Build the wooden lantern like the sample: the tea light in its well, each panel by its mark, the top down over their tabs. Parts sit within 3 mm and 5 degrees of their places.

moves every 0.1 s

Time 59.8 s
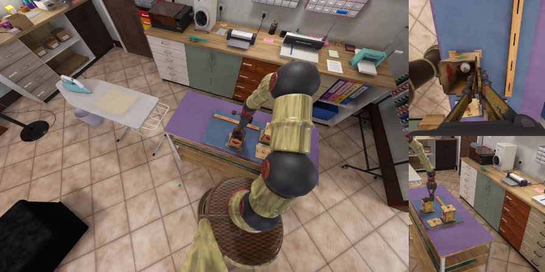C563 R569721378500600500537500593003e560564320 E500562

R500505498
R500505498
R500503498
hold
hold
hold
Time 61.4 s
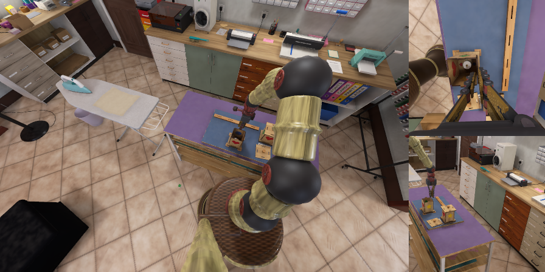C563 R569710378500600500537500593008e559557315 E500562

hold
hold
R500498499
hold
hold
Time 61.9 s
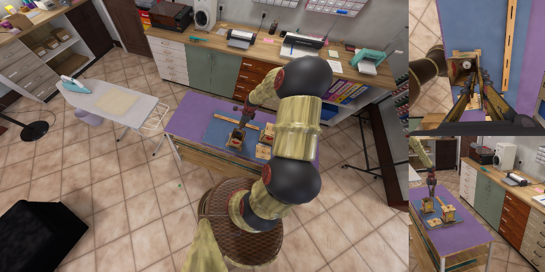C563 R569710378500600500537500593008e559557314 E500562

hold
hold
hold
R503496497500500500532
R507493494
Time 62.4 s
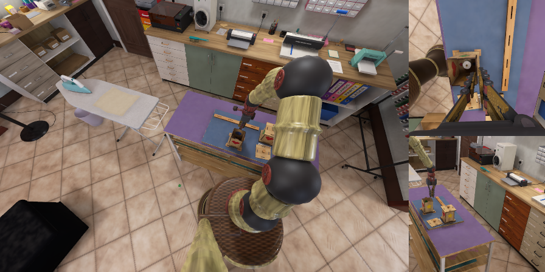C563 R569710378500600500537500593008e559557314 E500562

R515493488500499500500
R524496482500498500500
R534500476500497500500
R542503471500497500500
R546506468499497500500
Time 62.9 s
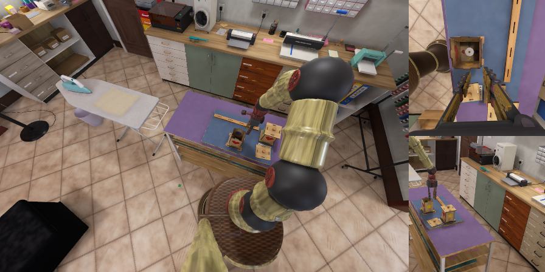C563 R583709368500600500534500594037e566554309 E500562

R548508467499496500500
R548511467500496499500
R546515467500496499500
R542521469500497499500
R538527473500497499500
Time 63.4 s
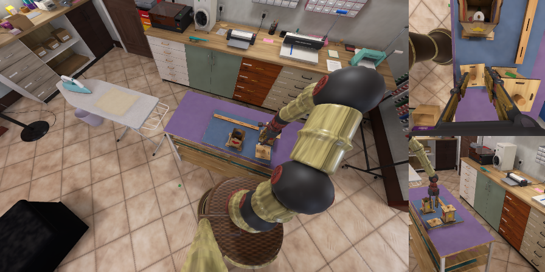C563 R604715354499600500528500596040e580557305 E500562

R530533478499497499500e529522512
R521535485e526526515
R511532492e518524515
R503527495e512521513
R499517498e507515511
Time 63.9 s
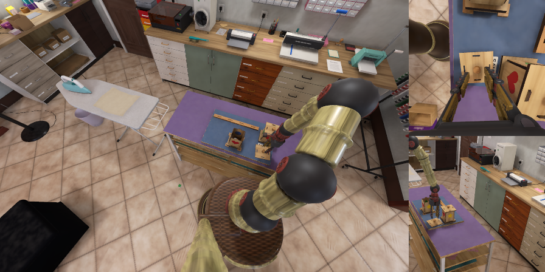C563 R616733345499600499525501597040e591568310 E500562

R499510498
R499504499
hold
hold
hold
hold
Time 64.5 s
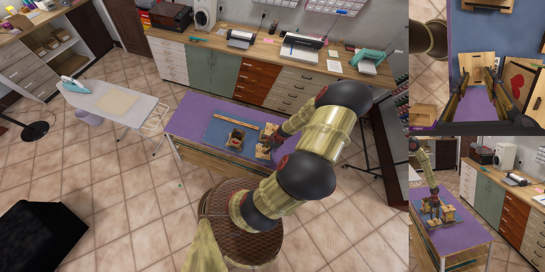C563 R616737345500600499525501597040e593571312 E500562

hold
R498498500
hold
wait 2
R499502499
R498506499501499500500
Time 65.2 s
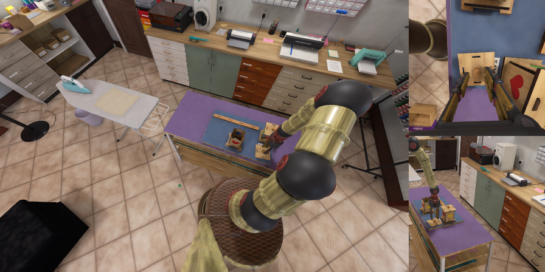C563 R616737345500600499525501597040e593571312 E500562

R498512499
R498514500
R498512499
R499507499
R500502499
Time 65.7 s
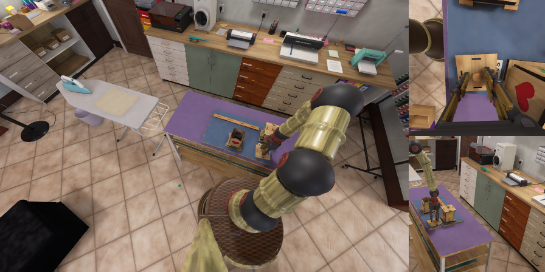C563 R615744345499600500524500597040e594576315 E500562

hold
hold
hold
R499498500500500500460
hold
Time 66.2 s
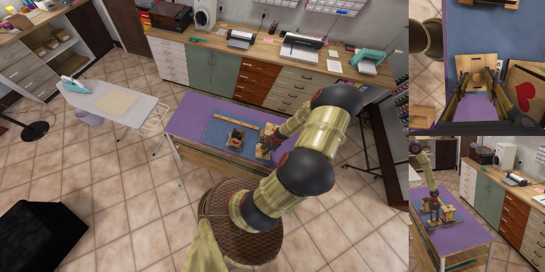C563 R615744345499600500524500597040e595576315 E500562

R499499499
hold
hold
R499498499
hold
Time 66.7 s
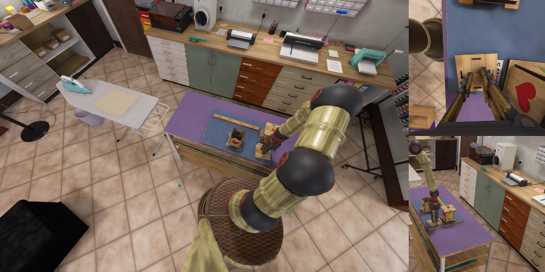C563 R615744345499600500524500597023e595577315 E500562

hold
hold
hold
R499495499
R499490499
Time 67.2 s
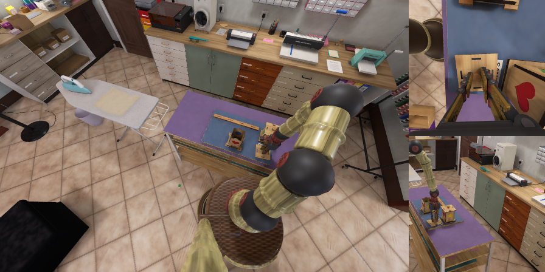C563 R615744345499600500524500597022e594576315 E500562

R499481499
R498471499
R496460500
R492450502500501500500
R485446505499502500500
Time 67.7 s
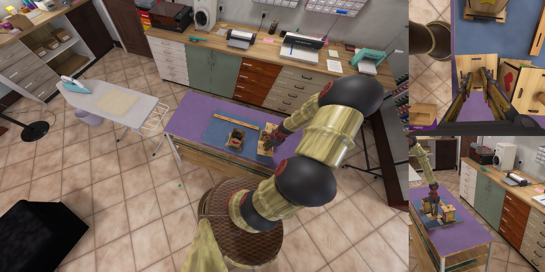C563 R613725346500600501525499597022e588564308 E500562

R478446509499502500500
R468453513499502500500
R458462518500503501500
R450475521500504501500
R446485524500505501500
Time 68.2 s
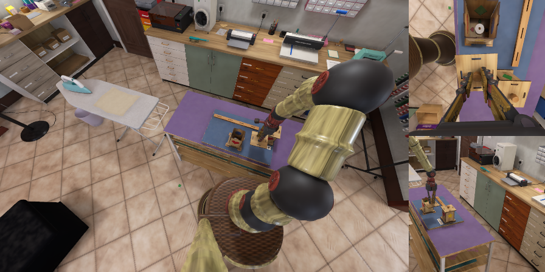C562 R594706356501600500530500595022e572550301 E500562

R447493522500505501500
R451497520500504501500
R459499516501503501500
R467500513501503501500
R478502509
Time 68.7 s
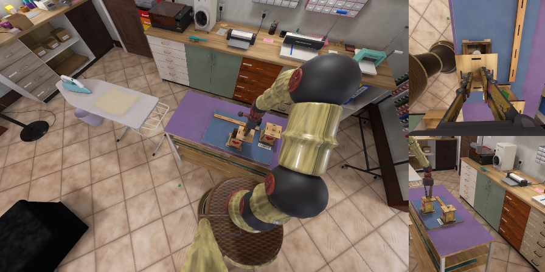C563 R573705365501600500536500593022e561550304 E500562

R488504505
R495504501
hold
hold
R501499499
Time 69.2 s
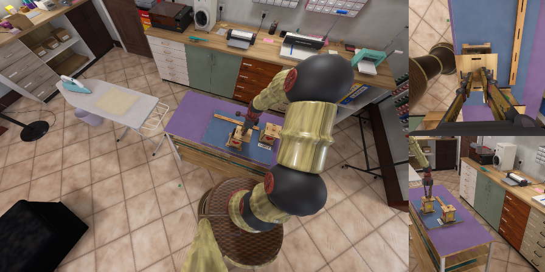C563 R571707366500600500537500593022e560551306 E500562

hold
hold
R500498499
hold
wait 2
R498499500
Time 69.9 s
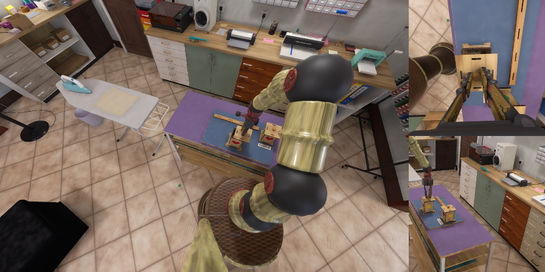C563 R571707366500600500537500593022e560551306 E500562

R495500501
R491501502
R489500503
R489500503500501501500
R491500503
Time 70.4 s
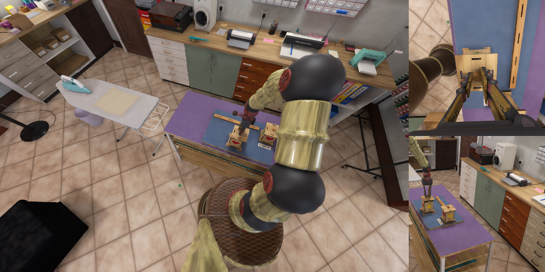C563 R566708368500600500537500593022e558552308 E500562

R494501502
R496501500
R498502499
R500503499
R501503499
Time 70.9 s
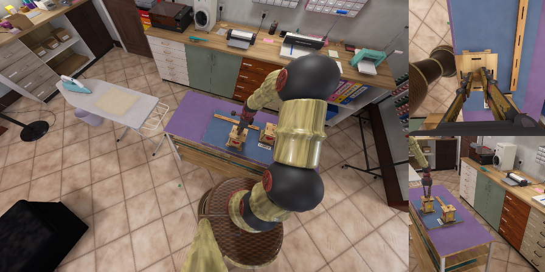C563 R564709368499600500537500593022e557553309 E500562

R501503499
R501504499
R501504499
R500504499
R500502499
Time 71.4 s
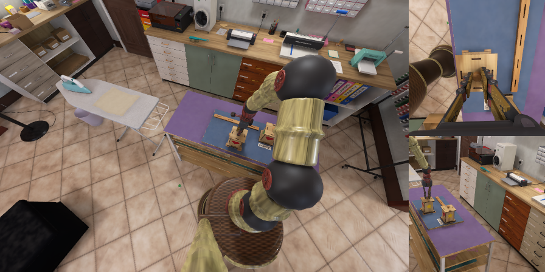C563 R564712368499600500537500593022e557555311 E500562

hold
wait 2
R501499499
R502499499
R502500499
hold
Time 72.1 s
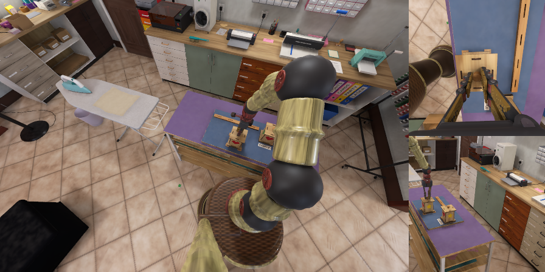C563 R565713368499600500537500593022e558555312 E500562

R501499498
hold
hold
hold
R501499499500500500524
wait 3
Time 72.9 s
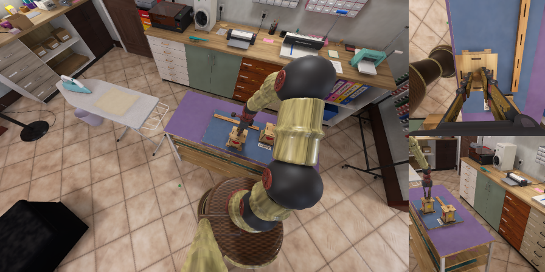C563 R565713368499600500537500593023e558555312 E500562

hold
hold
hold
hold
R500496499
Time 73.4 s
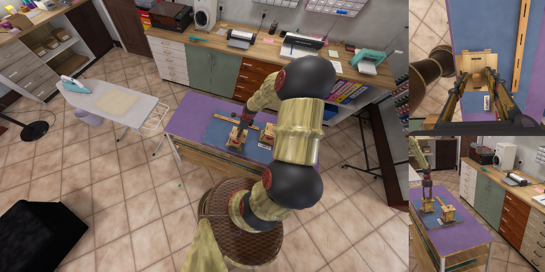C563 R565713368499600500537500593046e558555311 E500562

R500491499
R500482499
R501471499
R501460499
R501453498
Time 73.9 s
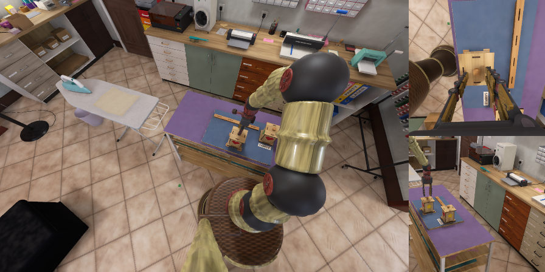C563 R565702368499600500537500593046e557549304 E500562

R500453499
R500460499
R500470499
R501480500
R501488499
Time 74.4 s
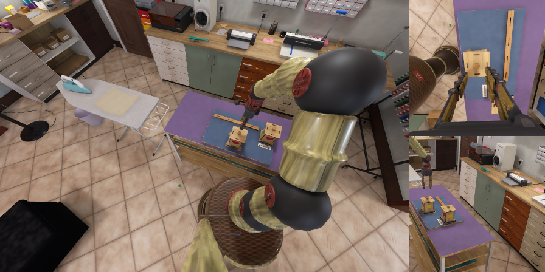C563 R565684369499600501537500593046e555541294 E500562

hold
hold
hold
hold
hold
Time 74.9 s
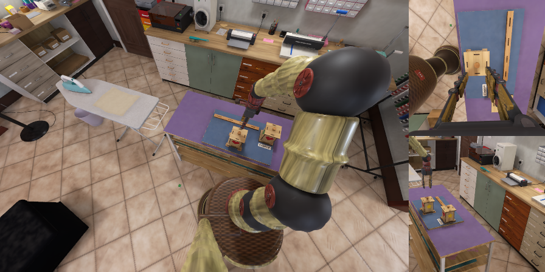C563 R565683368499600500537500593046e555541293 E500562

hold
hold
hold
hold
hold
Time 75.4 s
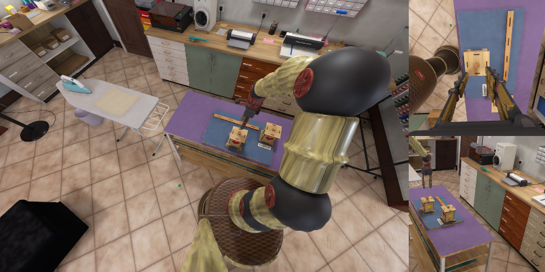C563 R565683368499600500537500593046e555541293 E500562

done
